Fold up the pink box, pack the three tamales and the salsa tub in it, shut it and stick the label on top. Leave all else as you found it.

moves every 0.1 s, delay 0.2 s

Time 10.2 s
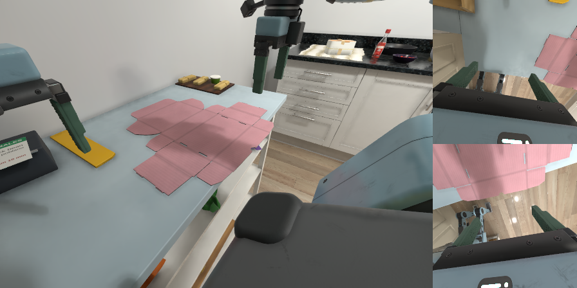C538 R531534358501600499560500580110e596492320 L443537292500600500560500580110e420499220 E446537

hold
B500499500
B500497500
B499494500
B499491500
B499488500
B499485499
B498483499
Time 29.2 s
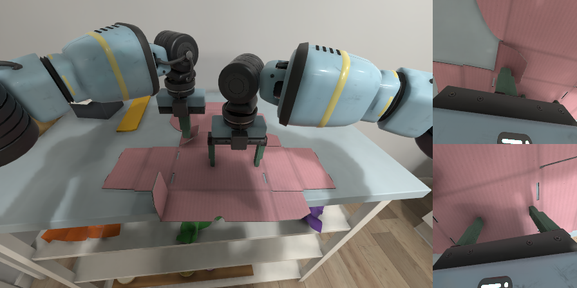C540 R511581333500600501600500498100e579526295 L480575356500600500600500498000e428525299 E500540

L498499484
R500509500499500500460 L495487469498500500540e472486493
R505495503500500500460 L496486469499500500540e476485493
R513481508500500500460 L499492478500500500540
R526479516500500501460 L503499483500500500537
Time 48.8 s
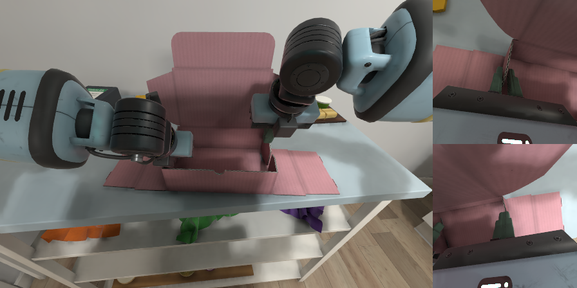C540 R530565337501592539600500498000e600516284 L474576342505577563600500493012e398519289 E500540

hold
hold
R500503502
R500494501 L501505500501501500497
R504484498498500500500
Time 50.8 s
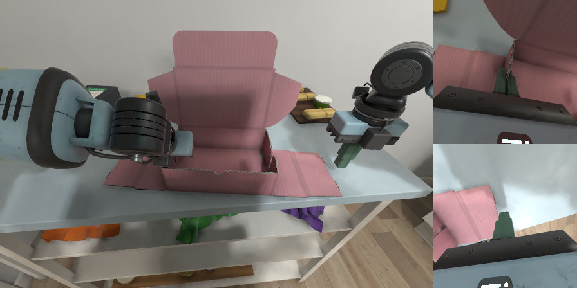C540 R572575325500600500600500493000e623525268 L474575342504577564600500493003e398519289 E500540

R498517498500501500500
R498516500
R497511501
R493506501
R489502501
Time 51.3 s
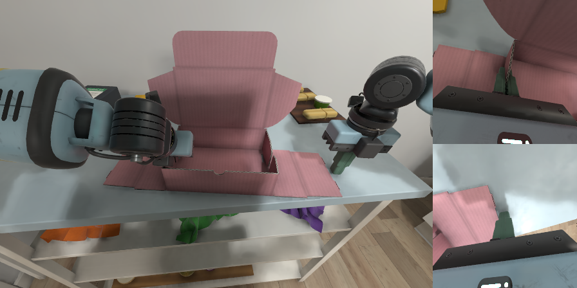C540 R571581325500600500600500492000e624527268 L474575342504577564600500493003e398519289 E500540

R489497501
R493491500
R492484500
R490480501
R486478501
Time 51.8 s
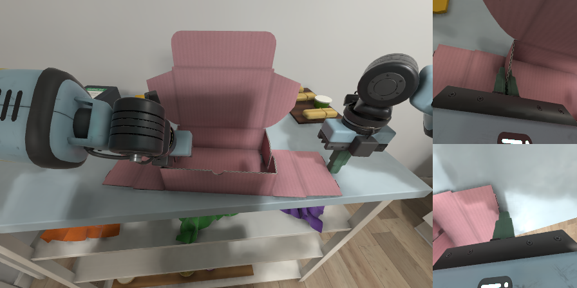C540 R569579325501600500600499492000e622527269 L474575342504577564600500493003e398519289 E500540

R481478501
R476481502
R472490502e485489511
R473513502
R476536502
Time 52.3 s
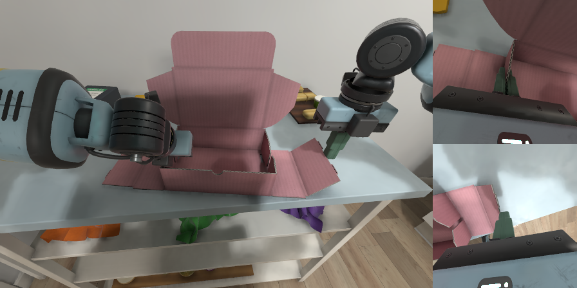C540 R562567326501600501600499492000e618522273 L474576342504577564600500494003e398519289 E500540

R484539502
R488532502
R490516502
R490505501
R491497501
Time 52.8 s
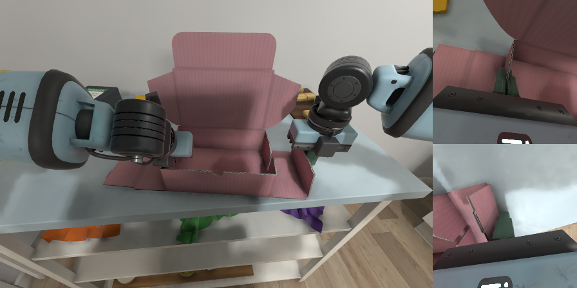C540 R552581326500600500600500492000e613526278 L474576342504577564600500493003e398519289 E500540

R491490500
R490481500
R487477501e491486503
R481475501 L503505500
R479476501500499505540
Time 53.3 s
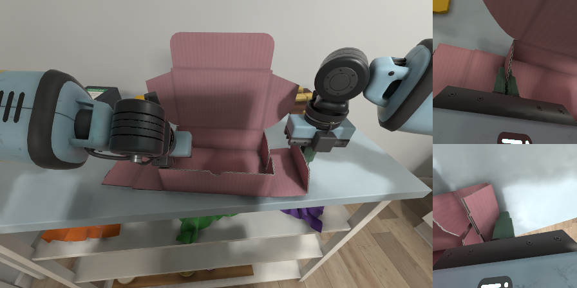C540 R550576326502600500600498491000e611525280 L473576342503577564600500494003e398519289 E500540

R493482501501499520540
R511490500502499537540
R519498499503499543537e556538455
R514497500503499542500e544535456
R499502500503499538500e528533468
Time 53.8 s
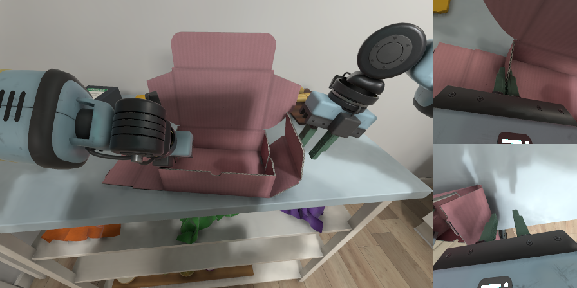C540 R550567326467594503594534492041e618526273 L474576342504577564600500494003e398519289 E500540

R487507502502500534500
R480510503501500524500
R476509503501500514500
R474500502500500504500
R476491501499500496500
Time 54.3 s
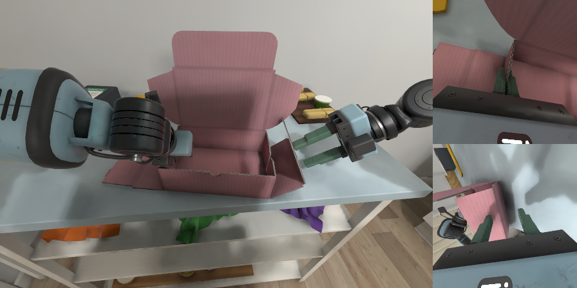C540 R545569327420559507559581495056e632542259 L474575342504577564600500493003e398519289 E500540

R474487501499500489500e484480522
R472489502499500484500e479474526
R470496505502504480500e474470527 Le502499501
R471502510507508476500
R481510514511509473500
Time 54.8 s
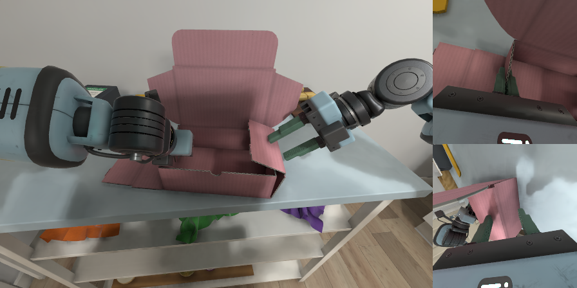C540 R532564328429570507570571494056e625537268 L474575341504577564600500493003e398519289 E500540

R491516515514509471500
R497518516516508470500
R501519516516507471493e464474517
R511520516517505472500e470479512
R520517513516503475500e480487507
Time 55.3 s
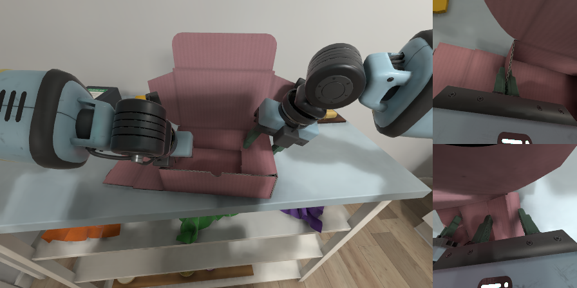C540 R525571335476591534596528493056e609522281 L474576342504577564600500494003e398519289 E500540

R516510508510501485493e490493503
R506503504e497498501
R504501502501501499493
hold
R503501501499501499493
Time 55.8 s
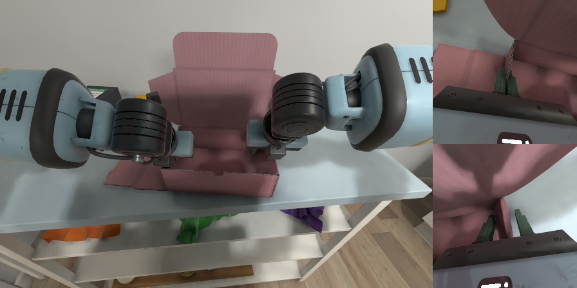C540 R530577339503586550600501493038e599515284 L475576342504577564600500493003e399519289 E500540

hold
R503500501500500500493
R503500501500500500500
R503500502500501500493
hold
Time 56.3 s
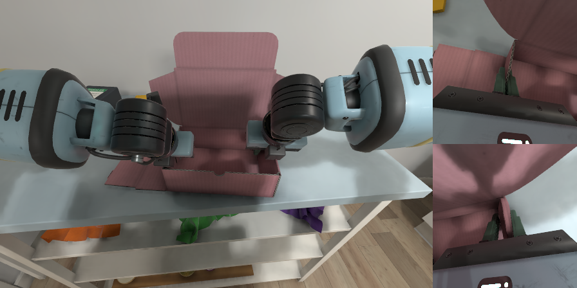C540 R530577339503586551600501493025e599515284 L475576342505577564600500493003e399519289 E500540

R501500501500500500493
hold
R500500500499500500494
hold
R499500500500499500495
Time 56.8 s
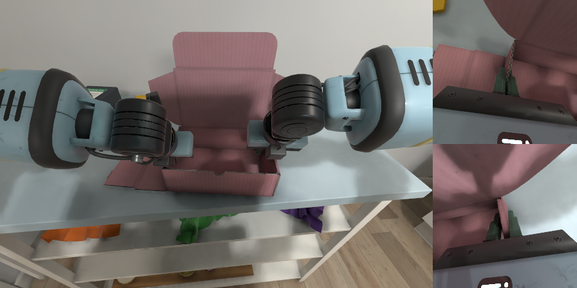C540 R531577340504586551600500492014e599515284 L475576342505577564600500493002e398519289 E500540

hold
hold
R498500500500500500496
R498500500500500501496
hold
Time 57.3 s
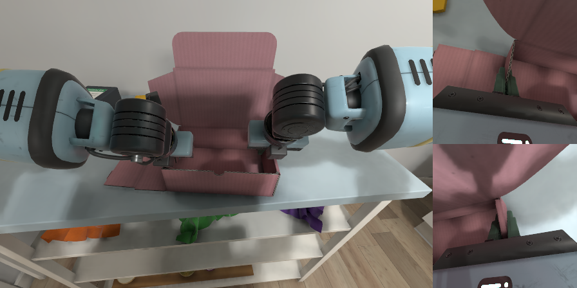C540 R531577340504586551600500492010e599515284 L475576342505577564600500493002e398519289 E500540

hold
R497499500500500500497
R497499500500500500497
hold
R498500500500500501497
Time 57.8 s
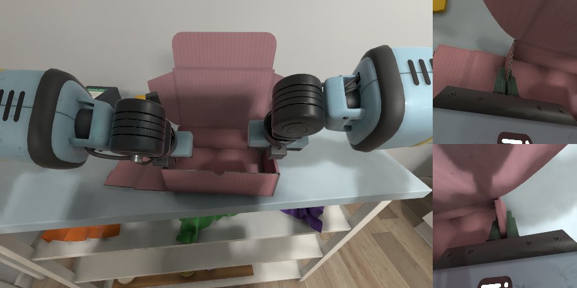C540 R531577340505586551600499492009e599515284 L474576342505577564600500493002e398519289 E500540

hold
hold
R499506502503500499500
R500512505506500497500
R501517506507501497508
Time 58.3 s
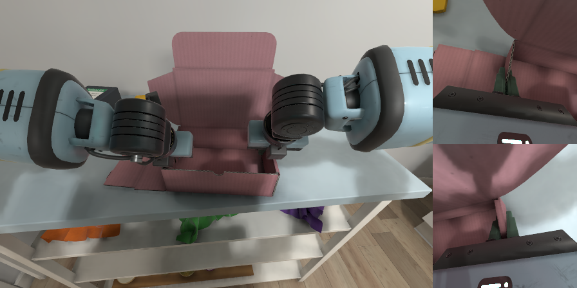C540 R531577340505586551600499492009e599515284 L474576342504577564600500493002e398519289 E500540

R501521508507501497500
R502522507
R502521506504501496515
R505520506503501492500
R506519505502501490500
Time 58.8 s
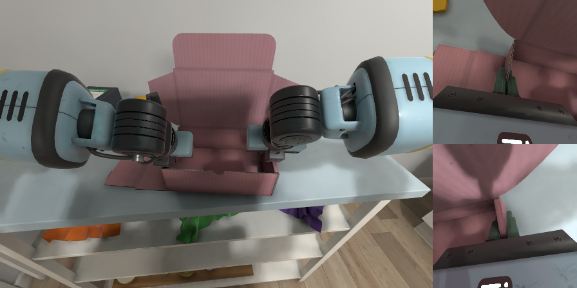C540 R531578341506582556600498492017e599516286 L474576342504577564600500493002e399519290 E500540

R505519506502502491500
R503518505503502496497
R499511504501501504500e503504500
R496505501499501510497e510503496
R497503502501501508500
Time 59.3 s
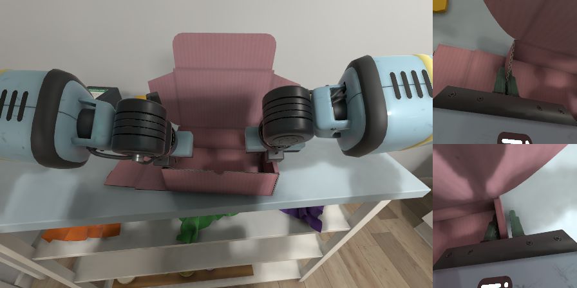C540 R532578341512583555599491492022e596515286 L474576342504577564600500494002e399519290 E500540

R499503503502501503497
hold
R500503502501500500497
hold
R500504502501500500497
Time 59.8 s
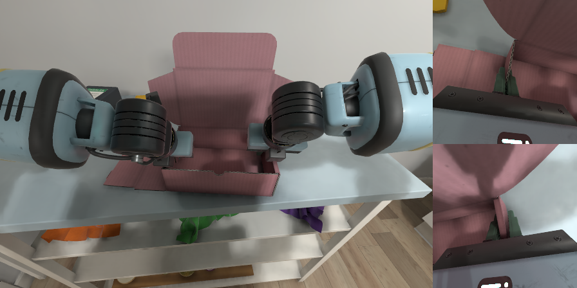C540 R531578340504584554600500491013e599516285 L474576342504577564600500493002e399519289 E500540

hold
R500504502500500500497 L500505501501500500524
hold
R500504502500500500497
R500504502500500500497
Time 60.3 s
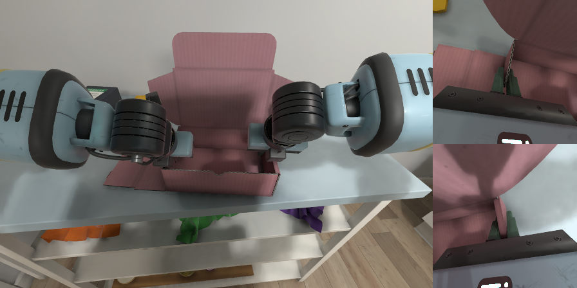C540 R531578340504584554600500492009e600516285 L474576342504577564600500493015e398519289 E500540

R500504502500500500497 L499501500499500500500
L499485493494500501500
L497466485489500501493
L493456481486500501500
L486460481485500501493
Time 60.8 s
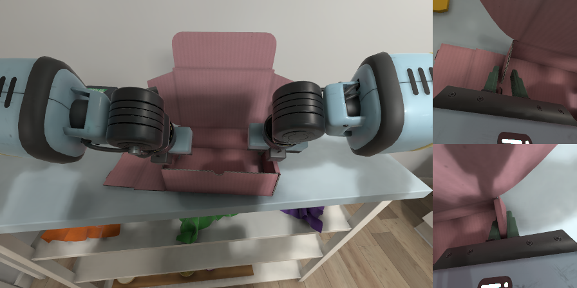C540 R531578340504584554600500492009e600516284 L474571339504581559600500493026e398517288 E500540

L472475487484500501500
L460493494484501501495
L455510500484501501500e476511488
L455521505484500501497e480514491
L456526507484500501500e484516494
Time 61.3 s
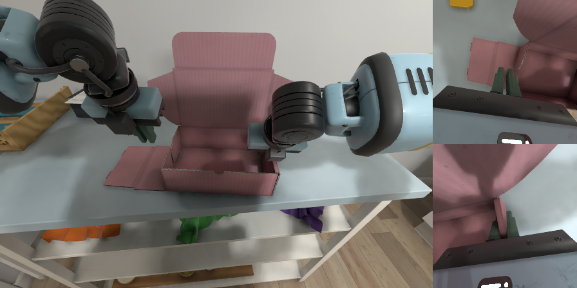C540 R531578340504584554600500492009e600516284 L460558332503594534600500492008e390511281 E500540

L456526507485500502500
L456525507485500502500
L459524506486500501500
L475515504491500500500
hold
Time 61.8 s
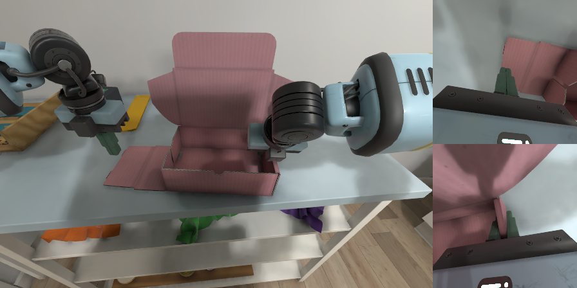C540 R531578340504584554600500492009e600516284 L436572336500600505600500492000e382520278 E500540

hold
L501500500
L500502500
L500511499
L501519498
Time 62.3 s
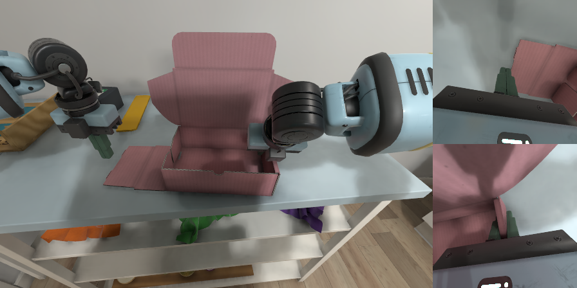C540 R531578340504584554600500492009e600516284 L432574336500600500600500492000e381522278 E500540

L501518498
L503512500
L507506500
L512503500
L511498500e506495504
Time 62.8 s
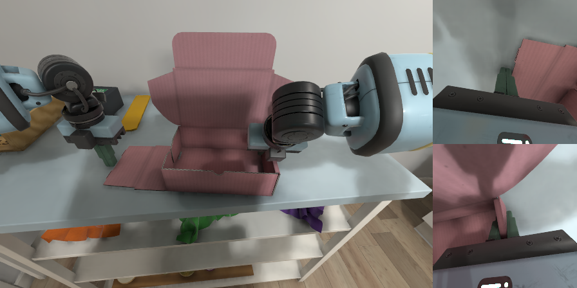C540 R531578341504584554600500492009e600516285 L432580336500600500600500492000e380525279 E500540

L507492500
R499504500 L508484500
L510480500500500499500
L514478500
L519478499
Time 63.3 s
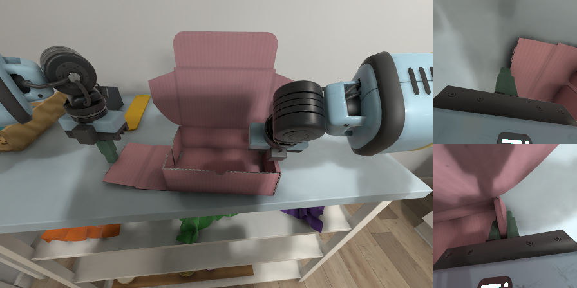C540 R532578340505584554600500492009e600516284 L435576335499600500600501492000e382523279 E500540

L524481499
L528490498
L527513498e513500510
L523534499
L516536500
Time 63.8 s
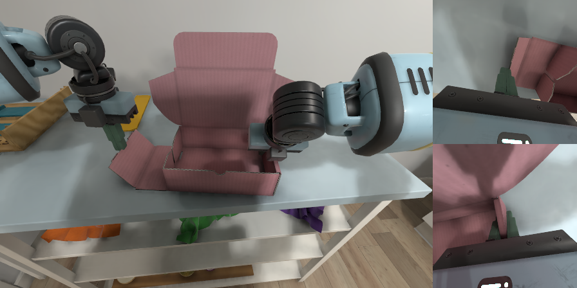C540 R532578341505584554600500492009e600516284 L445567335499600500600501492000e388518282 E500540

L512538499
L511520501
L510504500
L509497500
L509490500
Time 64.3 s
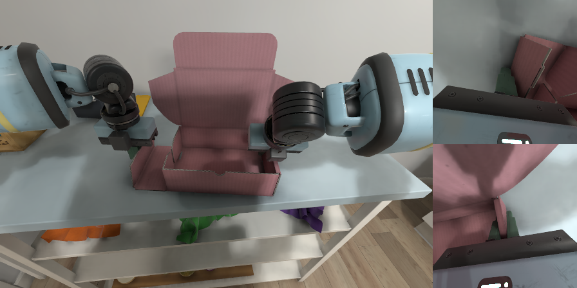C540 R532578341505584554600500492009e600516284 L451580334499600500600501493000e391523286 E500540

L511482500
L513477499
L519475499e513485503
L522476499500501495540
L508482500499501480540
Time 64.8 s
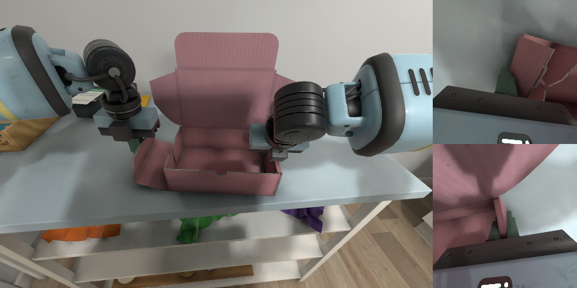C540 R532578341505584554600499492009e600516284 L454573334498600500600502493000e394520287 E500540

L491490501498501463540
L482498501497500457534
L486497501497500457500e457538469
L501502500498500462500
L513507500498500467500
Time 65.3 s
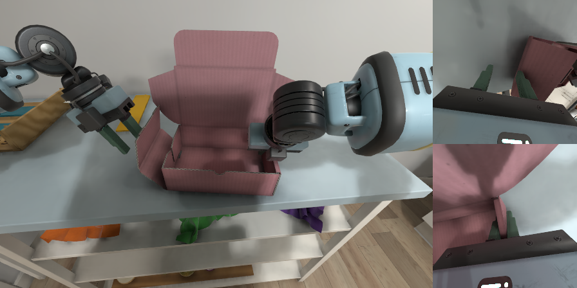C540 R531578340504584554600500492009e600516284 L453566334548588496587452493055e380527279 E500540

L521510499498500476500
L525509499499500485500
L526500498500500496500
L525492498500500505500
L526489498500500512500e516479517
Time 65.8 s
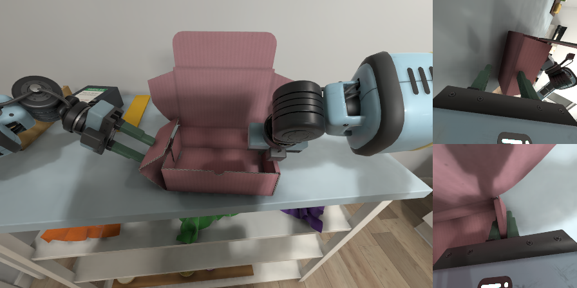C540 R531578340504584554600500492009e600516284 L460568333582556494556417495056e372543273 E500540

L528490499501500516500e521470519
L530496502505497520500e524467520
L530503507510493523500
L521512510514491526500
L511514514518491528500
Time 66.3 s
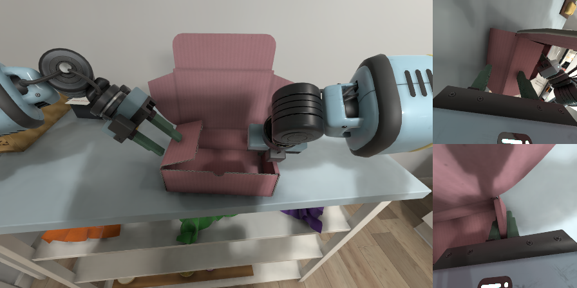C540 R531578341504584554600500492009e600515284 L475564333565576500576435494056e381532281 E500540

L505519516519492528500
L502522516520494527493
L492522517520496525500e527478507
L484519516519497522493
L485511511512498513500
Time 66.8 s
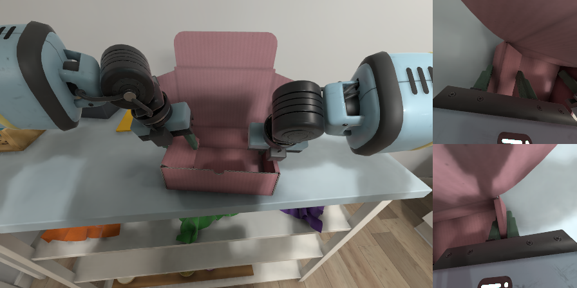C540 R532578341505584554600500491009e599516285 L479572340519591537598483492049e397515287 E500540

L493504504505500505493
hold
L497501502500499501493
L497501502
L497500502499499500493
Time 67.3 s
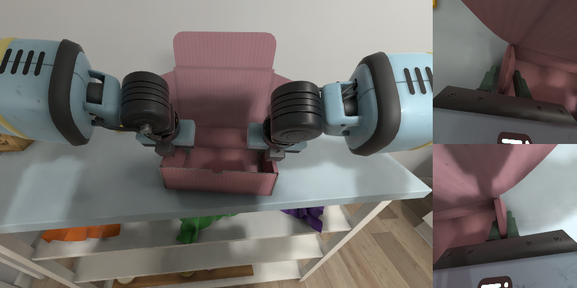C540 R531578341505584554600500491009e599516285 L475576343505586550600500491032e403511288 E500540

hold
L496500502500499501493
hold
L497500502501500500493
hold
